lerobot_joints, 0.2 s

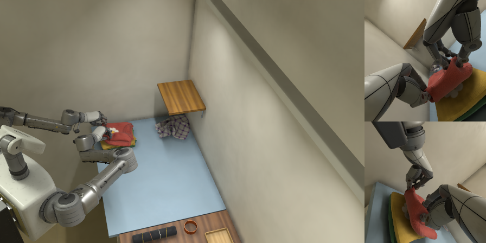R joints 83 9 -102 88 12 -80 104, 658 195 903, 50 -5 -86, 83 29 47, 2, tips 18 47 132, 27 65 136, 8 65 137, -12 57 132. L joints 40 67 -63 102 0 -20 64, 720 290 904, 50 -5 -86, -72 52 -45, 0, tips 18 -45 134, 18 -63 137, 6 -59 136, -11 -52 131. Torso joints 711. Base. Camera -293 -977 2435, 61 41 -68, 61 -79 7
{"right_j1.pos": 82.6, "right_j2.pos": 8.7, "right_j3.pos": -101.9, "right_j4.pos": 88.4, "right_j5.pos": 11.6, "right_j6.pos": -79.6, "right_j7.pos": 104.3, "right_grip.pos": 2, "right_thumb_x.pos": 18.1, "right_thumb_y.pos": 46.7, "right_thumb_z.pos": 132.1, "right_index_x.pos": 27.1, "right_index_y.pos": 64.8, "right_index_z.pos": 136.0, "right_middle_x.pos": 8.0, "right_middle_y.pos": 65.4, "right_middle_z.pos": 136.9, "right_ring_x.pos": -11.7, "right_ring_y.pos": 57.1, "right_ring_z.pos": 131.7, "left_j1.pos": 40.4, "left_j2.pos": 67.1, "left_j3.pos": -63.2, "left_j4.pos": 101.7, "left_j5.pos": -0.2, "left_j6.pos": -19.6, "left_j7.pos": 63.9, "left_grip.pos": 0, "left_thumb_x.pos": 17.7, "left_thumb_y.pos": -44.9, "left_thumb_z.pos": 133.6, "left_index_x.pos": 17.9, "left_index_y.pos": -62.8, "left_index_z.pos": 136.6, "left_middle_x.pos": 5.8, "left_middle_y.pos": -59.1, "left_middle_z.pos": 136.1, "left_ring_x.pos": -11.2, "left_ring_y.pos": -52.2, "left_ring_z.pos": 131.1, "t1.pos": 711.3, "forward.pos": 0.0, "left.pos": 0.0, "turn_left.pos": 0.0}

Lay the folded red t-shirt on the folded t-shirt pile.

{"right_j1.pos": 81.4, "right_j2.pos": 7.7, "right_j3.pos": -102.6, "right_j4.pos": 87.6, "right_j5.pos": 10.6, "right_j6.pos": -79.7, "right_j7.pos": 105.3, "right_grip.pos": 0, "right_thumb_x.pos": 21.0, "right_thumb_y.pos": 72.5, "right_thumb_z.pos": 118.3, "right_index_x.pos": 22.2, "right_index_y.pos": 43.8, "right_index_z.pos": 127.0, "right_middle_x.pos": 6.3, "right_middle_y.pos": 51.0, "right_middle_z.pos": 130.4, "right_ring_x.pos": -11.7, "right_ring_y.pos": 57.1, "right_ring_z.pos": 131.4, "left_j1.pos": 38.7, "left_j2.pos": 66.5, "left_j3.pos": -62.6, "left_j4.pos": 101.3, "left_j5.pos": -1.3, "left_j6.pos": -20.0, "left_j7.pos": 63.9, "left_grip.pos": 0, "left_thumb_x.pos": 21.6, "left_thumb_y.pos": -76.4, "left_thumb_z.pos": 117.7, "left_index_x.pos": 20.8, "left_index_y.pos": -39.3, "left_index_z.pos": 127.3, "left_middle_x.pos": 5.8, "left_middle_y.pos": -47.1, "left_middle_z.pos": 130.0, "left_ring_x.pos": -11.2, "left_ring_y.pos": -52.2, "left_ring_z.pos": 131.1, "t1.pos": 712.4, "forward.pos": 0.0, "left.pos": 0.0, "turn_left.pos": 0.0}
